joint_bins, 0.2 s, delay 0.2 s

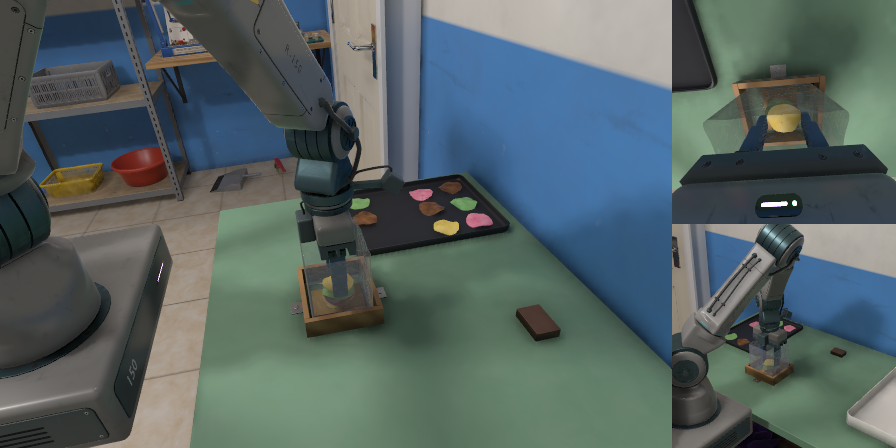R joints 39 39 54 129 -54 39 54, 444 36 53, 0 0 -100, 0 -100 0, 48. Torso joints 502. Base. Camera 389 -451 451, 11 84 -53, 98 -18 -9

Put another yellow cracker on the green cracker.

128 128 128 128 128 128 128 109 128 128 128 128
